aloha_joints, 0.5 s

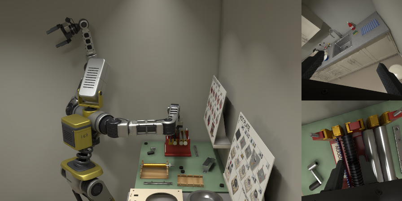R joints 91 47 -89 86 -88 78 -4, 539 -224 975, 18 17 -97, 68 -73 -1, 31. L joints 151 -9 12 42 14 105 120, -21 277 1624, -78 47 -42, 59 31 -75, 110. Torso joints 406. Base. Camera -906 -1544 1806, 65 70 -29, 73 -68 -1
[2.627, -0.156, 0.204, 0.727, 0.251, 1.826, 2.089, 1.00, 1.595, 0.823, -1.547, 1.509, -1.535, 1.365, -0.066, 0.29, 0.406, 0.000, 0.000, 0.000]

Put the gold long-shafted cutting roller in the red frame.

[2.628, -0.156, 0.205, 0.725, 0.251, 1.826, 2.089, 1.00, 1.720, 1.042, -1.525, 1.861, -1.527, 1.565, 0.537, 0.37, 0.406, 0.000, 0.000, 0.000]
